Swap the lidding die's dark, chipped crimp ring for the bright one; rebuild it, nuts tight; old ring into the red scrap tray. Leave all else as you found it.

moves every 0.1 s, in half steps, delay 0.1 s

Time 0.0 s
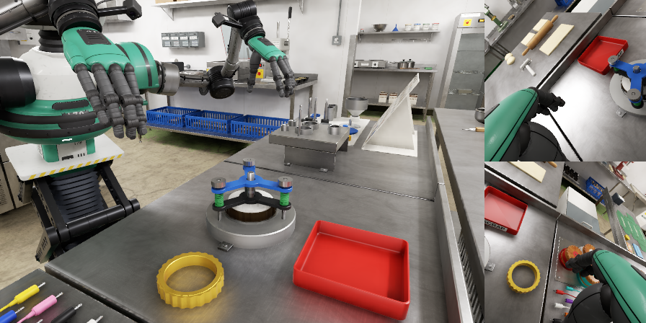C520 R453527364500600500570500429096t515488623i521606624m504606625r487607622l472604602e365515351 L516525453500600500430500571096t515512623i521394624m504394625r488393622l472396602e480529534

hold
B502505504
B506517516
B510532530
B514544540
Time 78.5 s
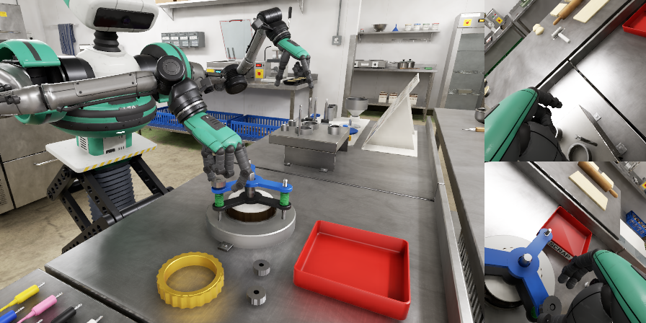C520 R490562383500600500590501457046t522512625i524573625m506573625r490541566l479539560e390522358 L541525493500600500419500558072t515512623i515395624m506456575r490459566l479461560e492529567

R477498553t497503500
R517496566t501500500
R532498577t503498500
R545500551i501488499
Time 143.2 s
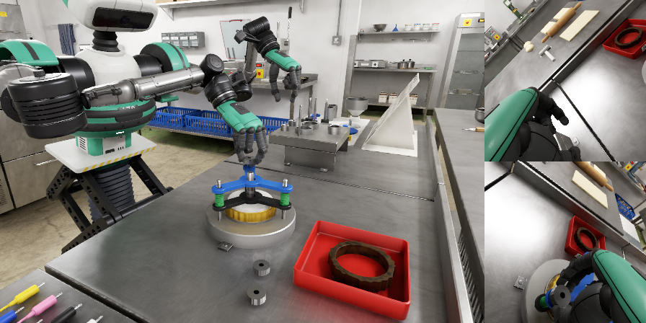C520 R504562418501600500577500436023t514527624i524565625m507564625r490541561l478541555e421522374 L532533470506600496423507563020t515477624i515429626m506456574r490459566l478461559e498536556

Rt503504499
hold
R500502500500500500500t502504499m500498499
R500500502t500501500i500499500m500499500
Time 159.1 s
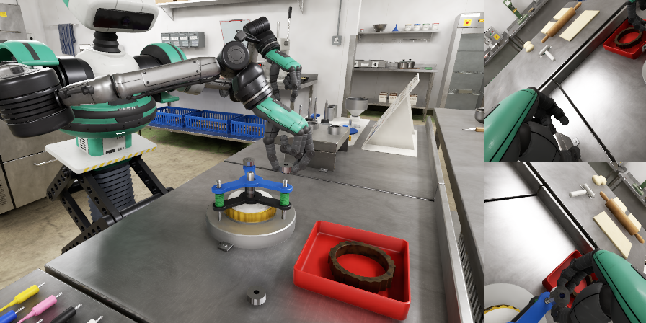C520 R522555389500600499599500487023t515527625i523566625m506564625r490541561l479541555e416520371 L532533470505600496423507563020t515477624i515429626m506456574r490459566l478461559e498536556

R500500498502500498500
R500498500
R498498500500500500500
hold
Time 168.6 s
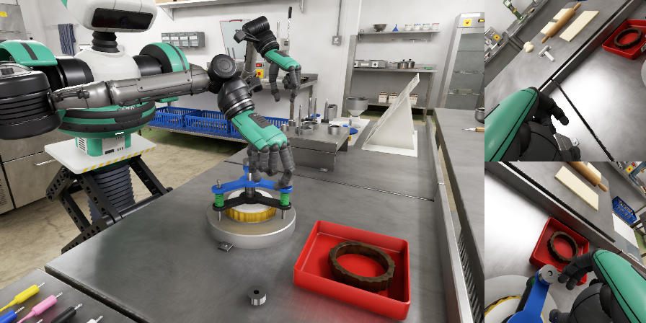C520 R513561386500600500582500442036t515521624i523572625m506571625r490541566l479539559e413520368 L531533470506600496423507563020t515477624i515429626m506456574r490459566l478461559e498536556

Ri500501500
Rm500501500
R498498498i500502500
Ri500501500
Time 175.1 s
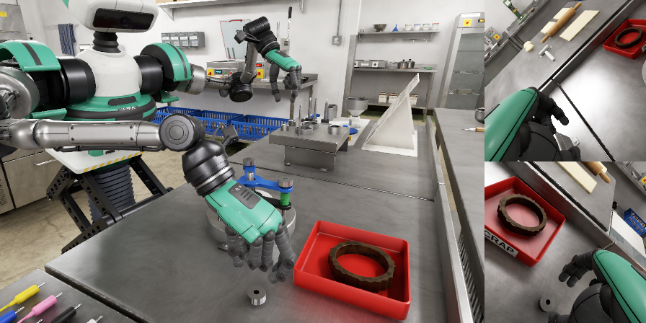C520 R506578342500600500590500457044t515517624i524576625m506576625r490541566l479539559e399528361 L532533470505600496423507563020t515477624i515429626m506456574r490459566l478461559e498536556

R500506502
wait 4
R498498500
hold
hold
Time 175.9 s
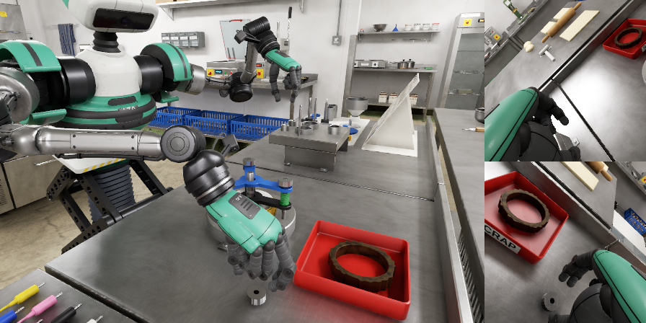C520 R505581342500600500590500457044t515517624i524576625m506576625r490541566l479539559e399529361 L532533470505600496423507563020t515477624i515429626m506456574r490459566l478461559e498536556

hold
R500508500t500506500i500496500m500496500
R498518500
R498530498i500496500m500496500
R500534498t500504500i500496500m500496500
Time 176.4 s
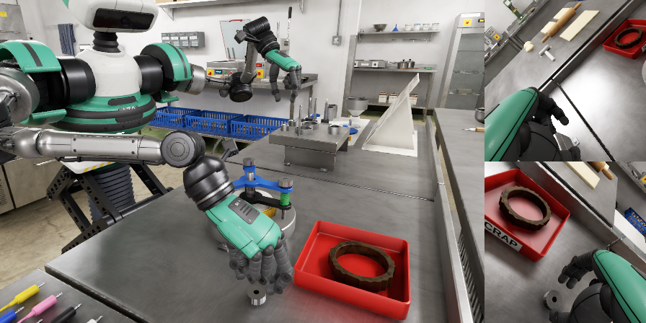C520 R505583342500600500590500457035t515522624i524572625m506573625r490541566l479539559e399530361 L532533470505600496423507563020t515477624i515429626m506456574r490459566l478461559e498536556

R500530500t500503500i500496500m500496500
R500522500t500503500i500496500m500496500
R500510500500502500500t500504500i500496500m500496500
Ri500496500m500496500
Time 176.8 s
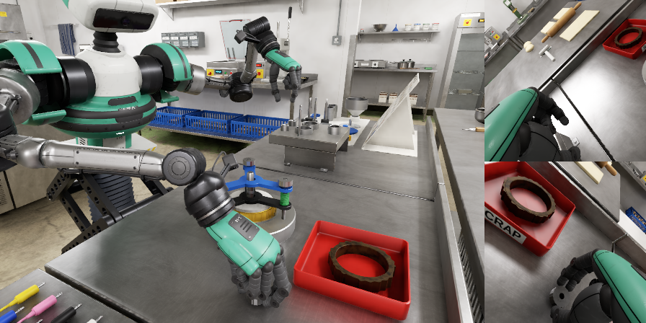C520 R505589341500600500590500457027t515526624i524568625m506568625r490541566l479539559e399532362 L532533470505600496423507563020t515477624i515429626m506456574r490459566l478461559e498536556

Rt500504500i500496500m500496500
Rt500502500i500499500m501500500
R500500500t500505499m500499500r500500498l500500499
Rm500499499r500500497l500500498
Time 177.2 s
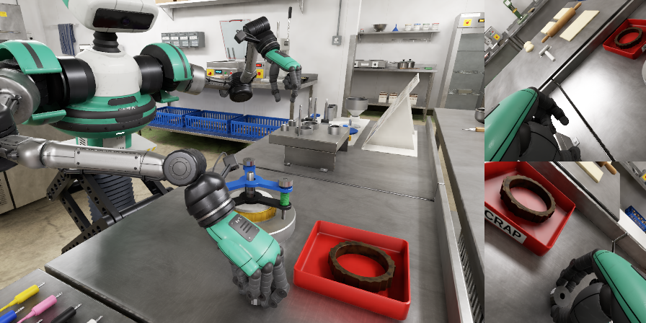C520 R505589342500600500590500457024t515527625i524566626m506566625r490541566l479539559e399533362 L532533470506600496423507563020t515477624i515429626m506456574r490459566l478461559e498536556

Rt500506499i499497499m500497499l501500497
R500498500r500500497
R500488500l501501498
R500472500r500501498
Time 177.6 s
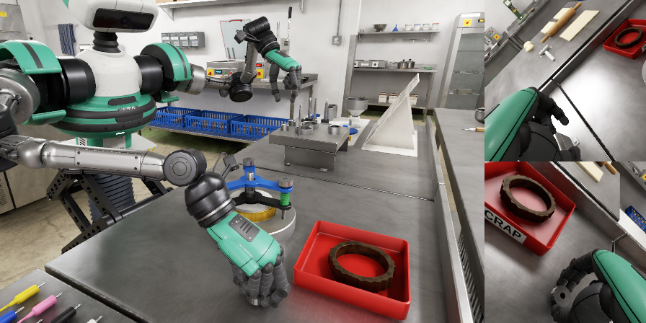C520 R505589342500600500590500457023t515528625i523566625m506566625r490540562l479539556e399533362 L532533470505600496423507563020t515477624i515429626m506456574r490459566l478461559e498536556

R500448500
R500426502
R498408502
R497400504500498500500
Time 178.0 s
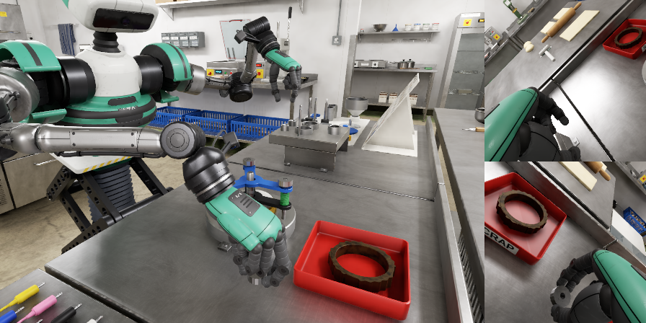C520 R506577342500600500590500456023t515527625i523566625m507566625r490541561l479540555e399529361 L532533470505600496423507563020t515477624i515429626m506456574r490459566l478461559e498536556

R494400517
R488410534500494500500
R479432557500484502500
R471458576500472502500
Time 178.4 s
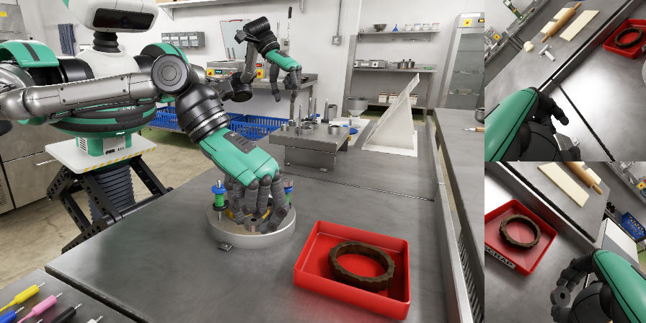C520 R504557346500600500591500459023t515527625i523566625m507566625r490541561l479540555e397521360 L532533470505600496423507563020t515477624i515429626m506456574r490459566l478461559e498536556

R465482589502468500500
R464494595502470500500
R464500597500470500500
R464500599500470502500
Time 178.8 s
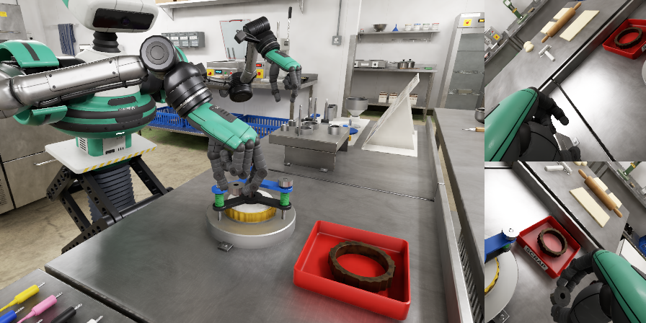C520 R497553365500600500598500480023t515527625i523566625m507566625r490541561l479540555e390521358 L532533470505600496423507563020t515477624i515429626m506456574r490459566l478461559e498536556

R466502597502472502500
R467502591502472502500
R474506568502480500500
R485510540500488500500
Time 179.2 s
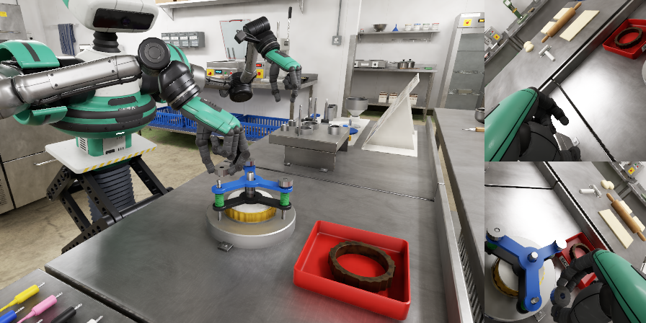C520 R490554385500600500600500500023t515527625i523566625m507566625r490541561l479540555e387521357 L532533470505600496423507563020t515477624i515429626m506456574r490459566l478461559e498536556

R494510517t501506499i500497500l500500499
R499504506
R500500502502498500500
hold
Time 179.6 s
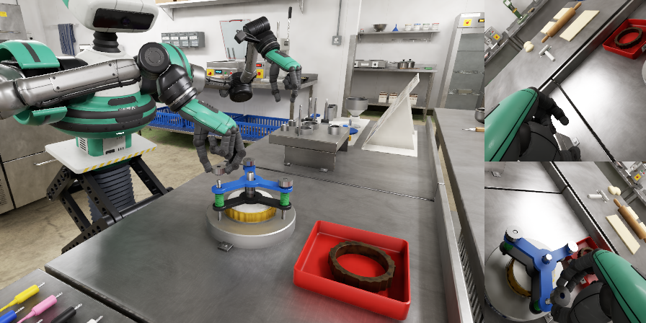C520 R488555389500600500600500504023t515528625i524566626m507566625r490541561l479540555e386522357 L532533470505600496423507563020t515477624i515429626m506456574r490459566l478461559e498536556

R500498498500500500500
R500500498
R498508500
R496516502
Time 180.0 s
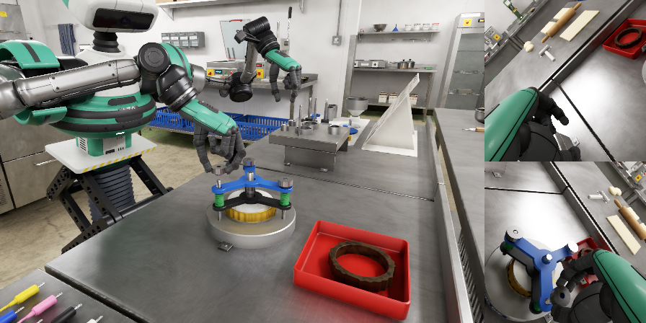C520 R488555388500600500600500504023t515528625i524566626m507566625r490541561l479540554e386522357 L532533470506600496423507563020t515477624i515429626m506456574r490459566l478461559e498536556

R496518501
R498516500
hold
hold
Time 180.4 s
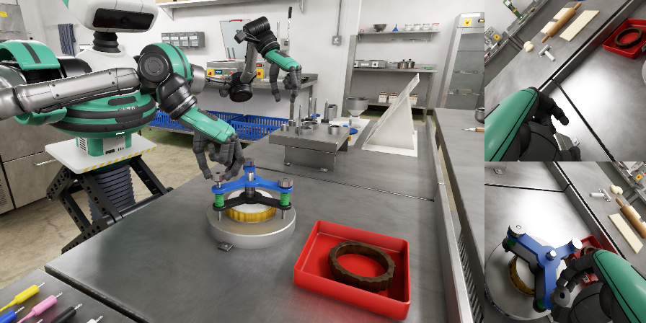C520 R488559389500600500600500504023t515528625i524566626m507566625r490541561l479540554e385524357 L532533470506600496423507563020t515477624i515429626m506456574r490459566l478461559e498536556

hold
R500502500500506500500
R500506500500514500500
R500510500500520500500
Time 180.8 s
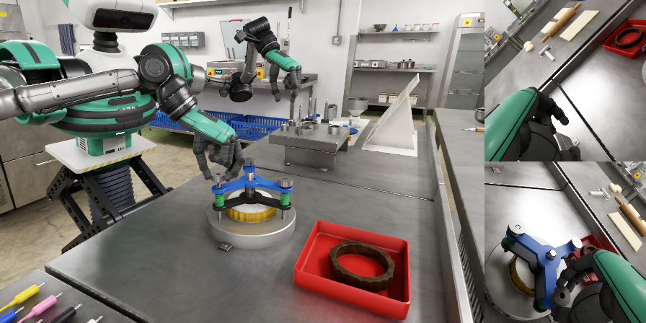C520 R488560389500600500600500501023t515528625i524566626m507566625r490541561l479540554e385524357 L532533470506600496423507563020t515477624i515429626m506456574r490459566l478461559e498536556

R498510500500524500500
R498508500500522500500
R500504500498520500500
R500502500498536500500
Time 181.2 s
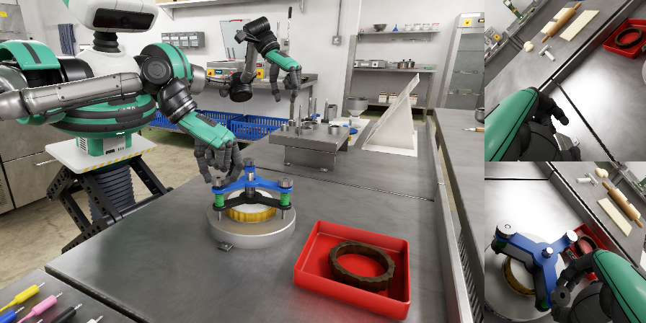C520 R488561389500600500599500486023t515528625i524566626m507566625r490541561l479540554e386524357 L532533470505600496423507563020t515477624i515429626m506456574r490459566l478461559e498536556

R500502500500556500500
R500504500500564500500
R500502500500566502500
R498502500500568502500
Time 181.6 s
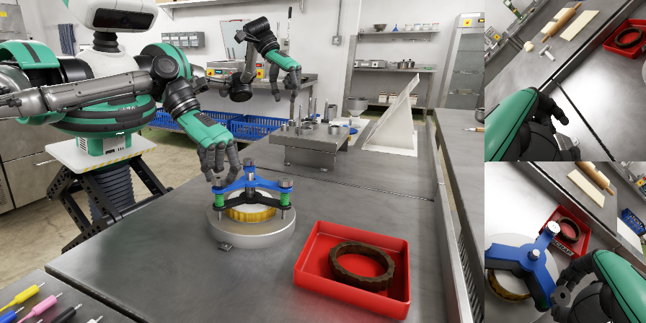C520 R488561389500600500586500449023t515528625i524566626m507566625r490541561l479540554e391524358 L532533470506600496423507563020t515477624i515429626m506456574r490459566l478461559e498536556

R498502500500562500500t502505499
R498502500498540500500
hold
hold
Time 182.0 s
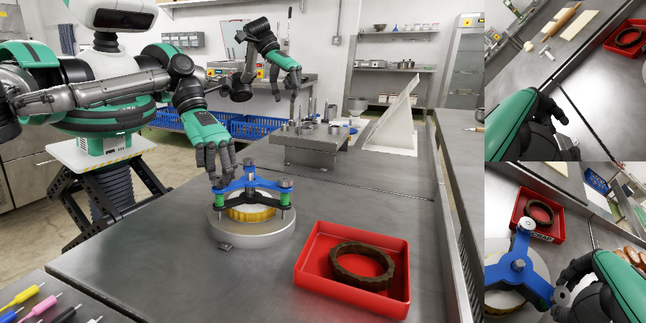C520 R488561389501600499562499422023t516528625i524566626m507566625r490541561l479540554e400523361 L532533470505600496423507563020t515477624i515429626m506456574r490459566l478461559e498536556

hold
Rt500503499i500499499m500498499
R500500500t499500500i500499500m500500501
R500498500t500499500i500501500m500501500
Rt500498500i500502500m500502500
R498496500t500498500i500503500m500503500
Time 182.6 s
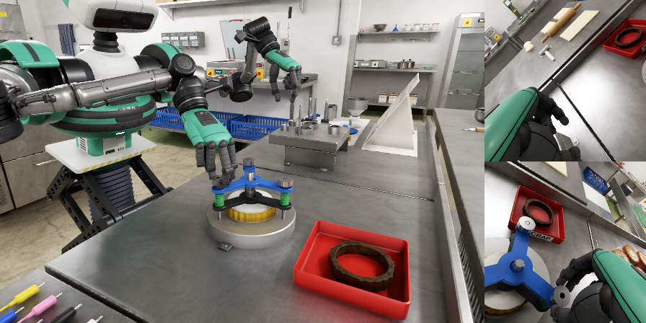C520 R488561389500600499562499422025t516526625i524567626m507567626r490541561l479540554e401523362 L532533470505600496423507563020t515477624i515429626m506456574r490459566l478461559e498536556

R496496497502498500500t500497500i500503500m500503500
R484498482500490500500t500494500i500506500m500505500r500500502l500500502
R476502467500482500500t500495500
R499500460500478500500
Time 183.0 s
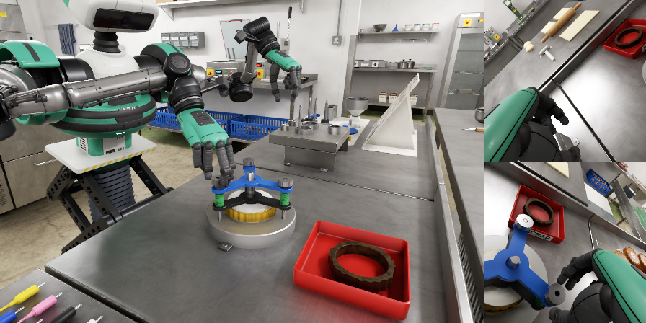C520 R486561386500600499566500425035t516522625i524572626m507572626r490541562l479540555e398523361 L532533470505600496423507563020t515477624i515429626m506456574r490459566l478461559e498536556

R528500466500476500500t499499500i499500500r500500502l500500502
R542500497500476500500r500500502
R538500529500476500500r500500502l500500502
R536498548500476500500t502501500r500500502
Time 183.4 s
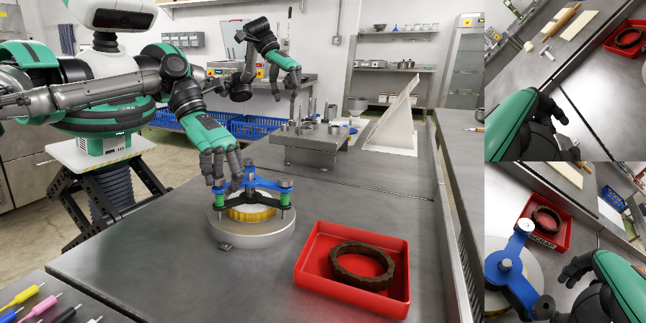C520 R491561382499600500578500437040t510519624i523573626m507573626r490541564l478540558e395523359 L532533470506600496423507563020t515477624i515429626m506456574r490459566l478461559e498536556

R529498557502476498500t509503500
R491498570502476498500t518506501r500499501
R452498567500478498500t522513501l501499501
R440500516500486500500t508508500
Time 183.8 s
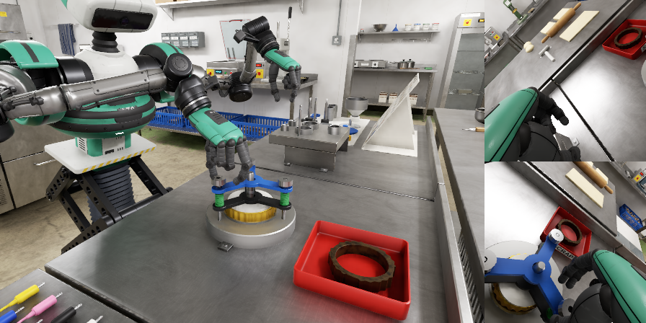C520 R493561392500600500587500450043t511516624i523573626m507573626r490541566l478540559e398523360 L531533470506600496423507563020t515477624i515429626m506456574r490459566l478461559e498536556

R451500464500494500500t499501500
R461500434500498500500t496499500
R471502429t496498500m497489498
R515502444i498492499m498490498
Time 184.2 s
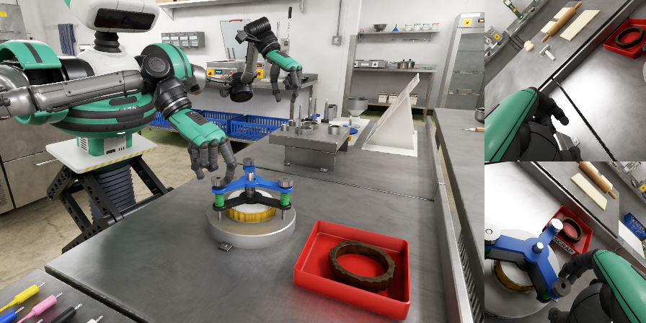C520 R483561388501600499591499458042t516522624i525581626m507576626r490540566l479539560e387524357 L532533471505600496423507563020t515477624i515429626m506456574r490459566l478461559e498536556

R562500468i499491498m499498499
R565500504i500498499m500501500
R541500533i500501500
R526498547
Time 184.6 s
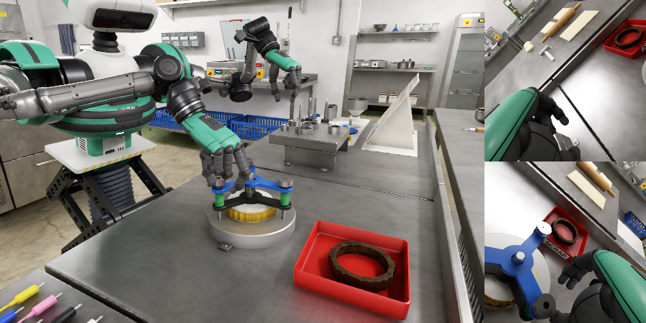C520 R492561383499600500590500457038t510519624i523571625m506572625r490540566l479539560e391524358 L532533470505600496423507563020t515477624i515429626m506456574r490459566l478461559e498536556

R519498556t509503500
R484498567t517506501
R450498563t522513501
R441500514t508508500
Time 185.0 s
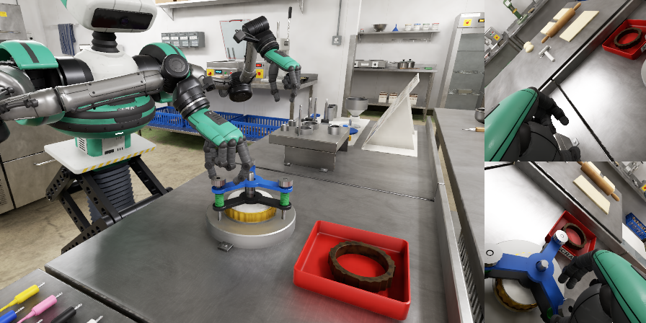C520 R492561392500600500591500458042t511515624i523573625m506573625r490540566l479539560e396524360 L531533470506600496423507563020t515477624i515429626m506456574r490459566l478461559e498536556

R453500462t499501500
R461500434t496498500
R471502427m498490498
R515502444i498492499m499491498
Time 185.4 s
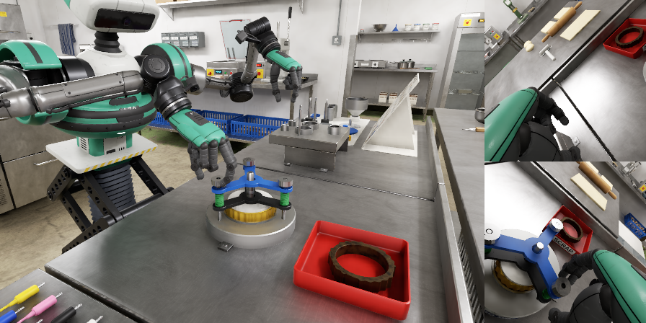C520 R483561388501600500591499458042t516521624i525581626m507576626r490540566l479539560e387524357 L532533471505600496423507563020t515477624i515429626m506456574r490459566l478461559e498536556

R562498468i499491499m500498500
R565498504i500498500m500501500
R541500533
R526500547i500501500m500501500
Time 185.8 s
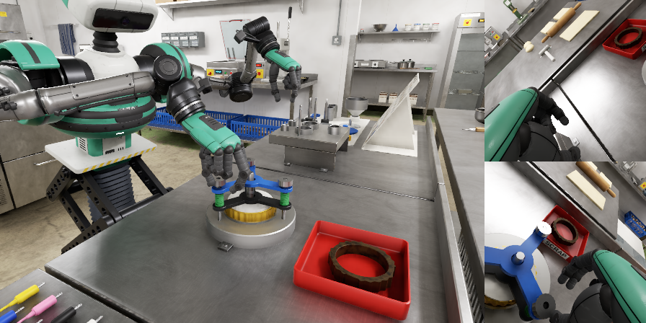C520 R492561383499600500590500457039t511518624i524572625m506573625r490540566l479539560e391524358 L532533470505600496423507563020t515477624i515429626m506456574r490459566l478461559e498536556

R519500556t509503501i500501500
R484500567t517507502
R449500561t521514501e479492493
R441500512t507508500
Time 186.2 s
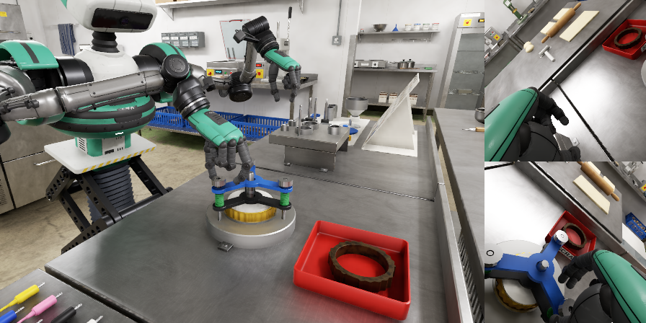C520 R492561392500600500590500457043t512515625i524573625m506573625r490540566l479539560e396524360 L531533470506600496423507563020t515477624i515429626m506456574r490459566l478461559e498536556

R451498462t499501500
R461500434t496498500
R473502429m497489498
R515502442i497492499m499490498
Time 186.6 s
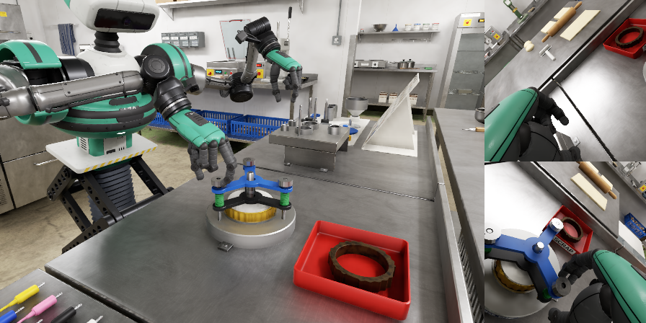C520 R483561388501600499591499458043t516521624i526582626m507576626r490540566l479539560e387523357 L532533471505600496423507563020t515477624i515429626m506456574r490459566l478461559e498536556

R562498466i498491499m500498500
R565500504i500498500
R541500535
R526498547m500501500
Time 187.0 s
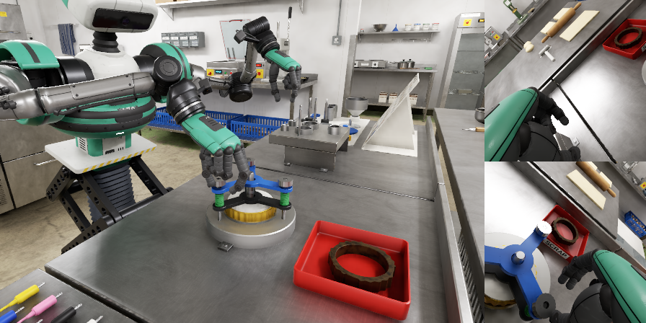C520 R492562383499600500590500457038t511519624i524572625m506572625r490540566l479539560e391524358 L532533470505600496423507563020t515477624i515429626m506456574r490459566l478461559e498536556

R519498556t509503501i500501500
R486498566t517507501
R449498561t520514501
R441500512t506507499
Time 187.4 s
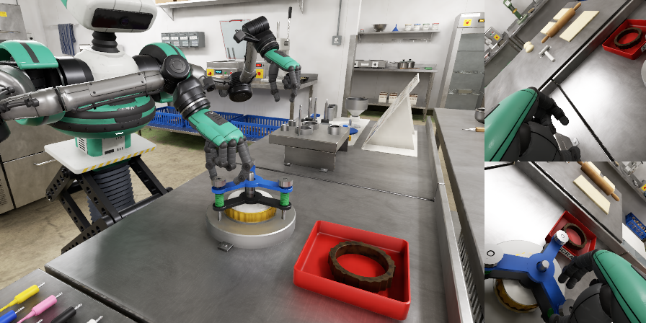C520 R491562394500600500590500457039t515519624i524573625m506573625r490540566l479539560e396524360 L531533470506600496423507563020t515477624i515429626m506456574r490459566l478461559e498536556

R451500462t499501500
R461500434t496498500
R465502430m497489498
R472502453i498492499m499489498
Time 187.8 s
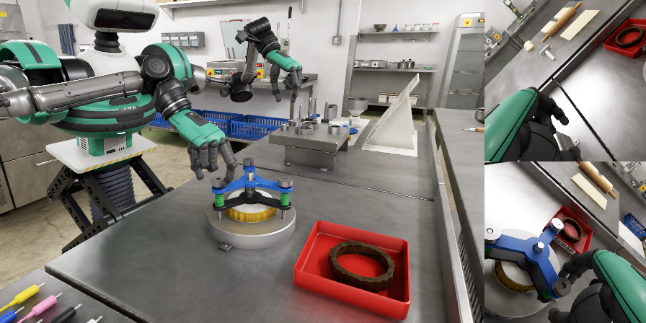C520 R483561388501600499591499458043t516521624i526582626m507576626r490540566l479539560e387524357 L532533471505600496423507563020t515477624i515429626m506456574r490459566l478461559e498536556

R486500484i498490499m500498500
Ri499497500
Ri500500501m500502500
Rm500501500
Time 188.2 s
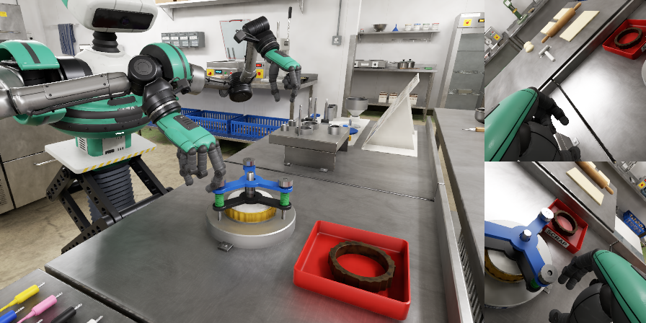C520 R480562384500600500590500457036t515520624i523572625m506572625r490540566l479539560e381524356 L531533470506600496423507563020t515477624i515429626m506456574r490459566l478461559e498536556

Rm500501500
R521498493
R562498482
R576500492
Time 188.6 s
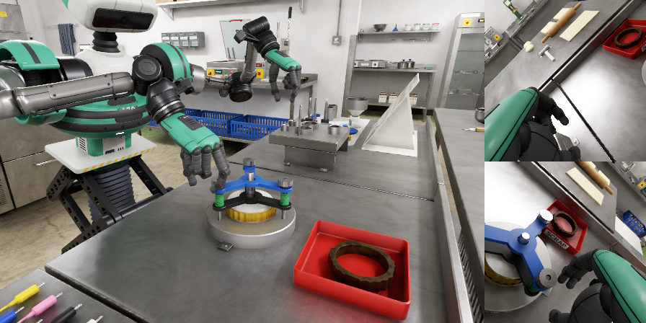C520 R483561383500600500590500457037t515520624i524573626m506573625r490540566l479539560e383524357 L531533470506600496423507563020t515477624i515429626m506456574r490459566l478461559e498536556

R551500520
R527500541
R525498553t505503500
R506498564t512504501
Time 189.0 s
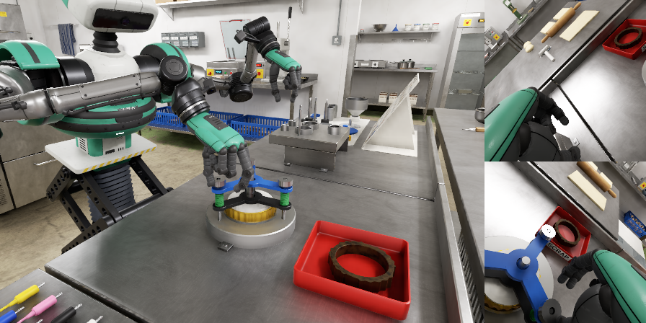C520 R493562385499600499590500457042t502516623i524573626m506573625r490540566l479539560e394524359 L531533470506600496423507563020t515477624i515429626m506456574r490459566l478461559e498536556

R465498571t520510502
R442498538500502500500t516514500
R443500483t503503500
R457500445t497499500
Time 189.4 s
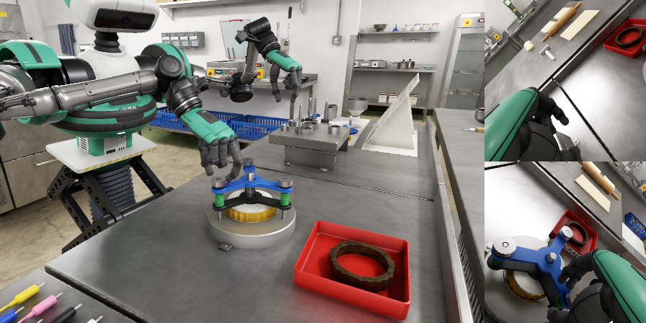C520 R487561396500600499590499457036t520523624i524573626m507575625r490540566l479539560e394524359 L532533471505600496423507563020t515477624i515429626m506456574r490459566l478461559e498536556

R463502428m498494499
R492502437t497498500m498488498
R543500454i497490498
R569498485m500499500
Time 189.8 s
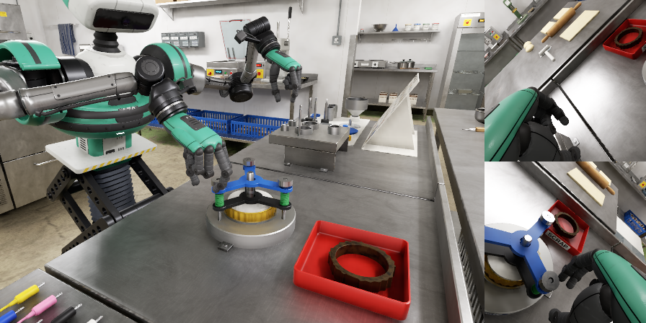C520 R484562383500600500590500457037t516521624i524574626m506572625r490540566l479539560e384524357 L531533470506600496423507563020t515477624i515429626m506456574r490459566l478461559e498536556

R553500519i500499500m500501501
R532500542i500501500e542492513
R525500551t505503500m500501500
R504498562t513505501i500501500
